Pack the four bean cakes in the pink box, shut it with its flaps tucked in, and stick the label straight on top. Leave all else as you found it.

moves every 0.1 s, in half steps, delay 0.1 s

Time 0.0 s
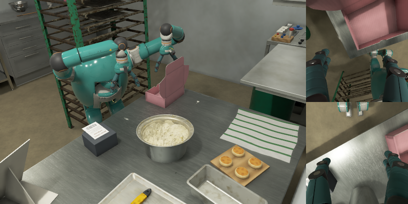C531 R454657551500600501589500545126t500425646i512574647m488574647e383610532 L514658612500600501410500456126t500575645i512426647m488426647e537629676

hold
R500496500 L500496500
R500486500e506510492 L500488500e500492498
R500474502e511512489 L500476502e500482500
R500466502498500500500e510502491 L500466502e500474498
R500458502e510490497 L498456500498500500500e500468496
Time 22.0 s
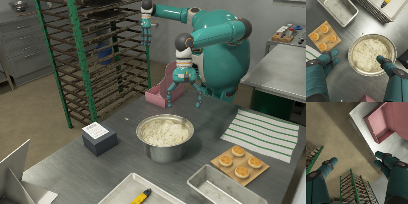C531 R480628639490594467531472409088t500444646i512549647m488549647e493595730 L525632459500597474400502507088t500556646i512451647m488451647e588576514

R481524593526494507500t500508500i500488500m500488500 L570570454500500498500t500492500i500504500m500504500
R484526583532494506500t500509500i500488500m500488500 L570572458t500491500i500504500m500504500
R487524561530494504500t500509500i500488500m500488500 L568572461t500491500
R490520544524496503500t500509500i500488500m500488500 L570576464t500500499i500504500m500504500
R495512522514498503500t500511500i500487500m500487500 L570578468500502498500t500492499i500510499m500510499
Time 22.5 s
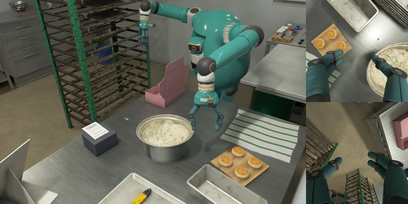C531 R475635663485598487538494408058t500456646i512532647m488532647e500594742 L545652447501597475400503507066t500544646i512460647m488460647e599583511

Rt500512500i500494500m500494500 L567578473t500498500i500502500m500502500
Rt500512500i500494500m500494500 L565578481t500489499i500505499m500505499
Rt500513500 L557572489502500500500t500501500i500495500m500495500
Rt500503499i500496499m500496499 L544556494t500502500e504508498
Rt500509497i500491497m500491497 L528540499500500498500e504506500
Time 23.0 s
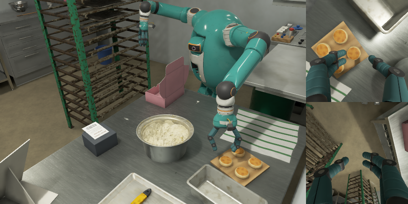C531 R475636666484598493539500408030t500473646i512520647m488520647e499594742 L563673441502597475400504508053t500536645i512466646m488466646e606589509

Rt500503499i500498499m500498499 L512520501e502504500
Rt500509498i500495499m500495499
Rt500500501i500504501m500504501
Rt500501500i500501500m500501500
Rt500498501i500504501m500504501 L500502500t500499500i500501500m500501500
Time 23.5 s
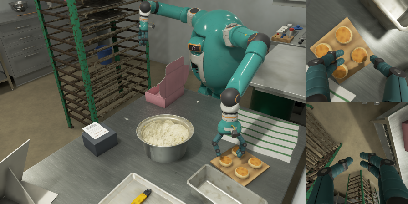C531 R474636666484598493539500408016t500482644i512515645m488515645e499594742 L567679441503597475400505508061t500540645i512461646m488461646e606590509

Rt500499501 L494516502t500496500i500503500m500503500
L490530503t500499500i500501500m500501500
L490536501t500496500i500503500m500503500
L494536502t500501500i500499500m500499500
L498532500i500499500m500499500
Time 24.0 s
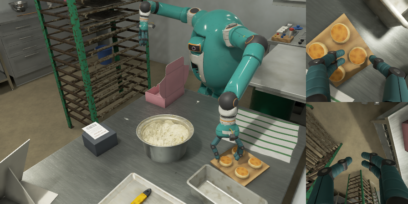C531 R475636666484598493539500408021t500480645i512518646m488518646e499594742 L565684441503597476400505508058t500538645i512463646m488463646e603592508

L500528500t500501500i500499500m500499500
L500518500
R500500500
Lt500501500
hold
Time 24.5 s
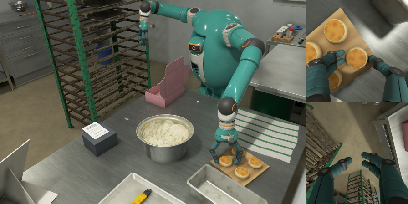C531 R475636667484598493539500408021t500480645i512518646m488518646e499594742 L565689441502597475400504508058t500538645i512462646m488462646e601595508

hold
L500504500m500501501
L500498500t500496501i500504500m500504501
Li500505500m500505500
Lt500495500m500505500
Lt500495500i500505500m500505500
Lt500494500i500505500m500505500
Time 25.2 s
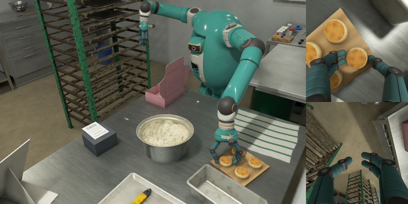C531 R475636666484598493539500408021t500480645i512518646m488518646e499594742 L565689441503597476400505508051t500535646i512467647m488466647e601595508

Lt500500499i500505500m500500499
Lt500501500i500505500
Lt500497500i500501500m500502500
Lt500492499i500502500m500504500
Lt500491498i500502499m500505500
Li500503499
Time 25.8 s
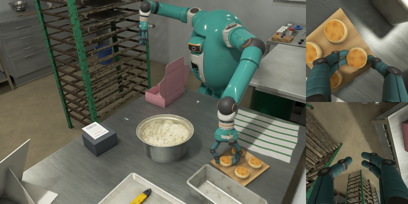C531 R475636666484598493539500408021t500480645i512518646m488518646e499594742 L565689441503597475400505508046t500533646i512470647m488467647e601595508

Lt500494499i500504499m500506499
L500496500i500505499
L500480500
L498460502
L490444503500498500500
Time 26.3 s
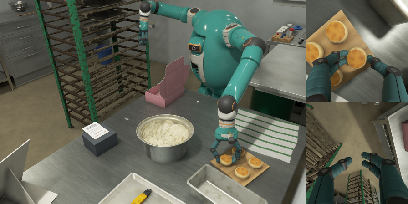C531 R475636666484598493539500408021t500480645i512518646m488518646e499594742 L565686441503597476400505508044t500531645i512471646m488468646e602594508

L478434507500496500500
L457424514498492500500
L441418521498488500500
L432416529498488498500e470468508
L428422536498486498500e463470510
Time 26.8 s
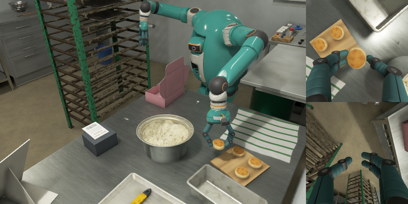C531 R475636666484598493539500408021t500480645i512518646m488518646e499594742 L554666445504597475400505501043t500531645i512472646m488469646e603587509

L424426544498486500500
L425436550498486498500
L423444556498484498500
L423450564498484498500
L420458572498484500500
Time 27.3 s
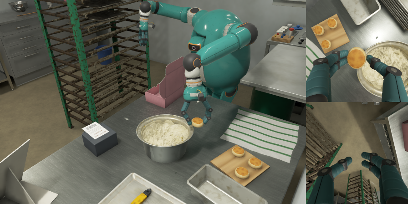C531 R475636666484598493539500408021t500480645i512518646m488518646e500594742 L533647458510596473401506487043t500531645i512472646m488469646e592580512

L424466576498484500500
L426476580498484498500
L426482584498484498500e436484529
L429488586496482498500e436484533
L433494591498482498500e438490535
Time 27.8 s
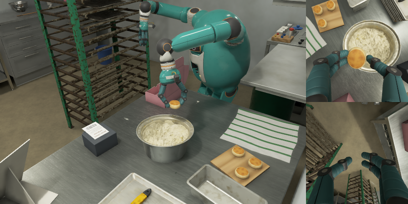C531 R475636666484598493539500408021t500480645i512518646m488518646e500594742 L513640480515595473405507471042t500530645i512472646m488469646e576575518

R500498500500500500500 L437500595498484500500e440494535
L441506595498484500500e440498539
L445514597498482498500e440502543
L449518600498482498500
L453524600498482498500
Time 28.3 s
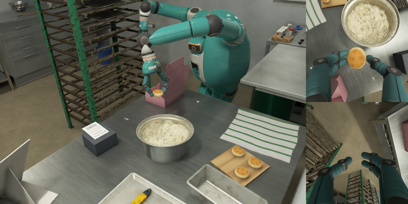C531 R475636666484598493539500408021t500480645i512518646m488518646e500594742 L496641507521594473411507455042t500530645i512472646m488469646e559574529

L457524602498482500500
L465528600498480500500
L469532603498480500500
L475534603498480498500
L483538605498478498500
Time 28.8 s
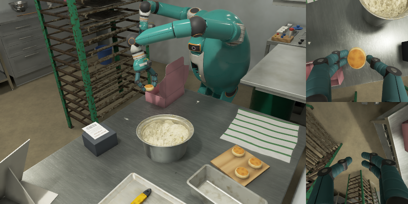C531 R475636666484598493539500408021t500480645i512518646m488518646e499594742 L486649535527593475421507440042t500530645i512472646m488469646e544578542

L493542606498478498500
L501542602498478498500
L515544601498476498500e476510539
L527542598498474498500
L543540590496472500500
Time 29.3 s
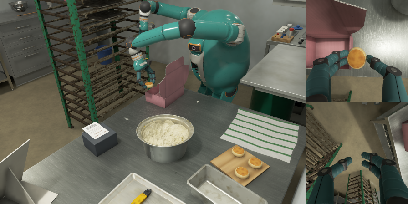C531 R475636666484598493539500408021t500480645i512518646m488518646e499594742 L487660564535591479436506423042t500530645i512472646m488469646e535583554

L560538583496472498500
L577532568498472498500
L589526553498472498500
L596516537498474498500t500495499m500505499
L593508525498478498500
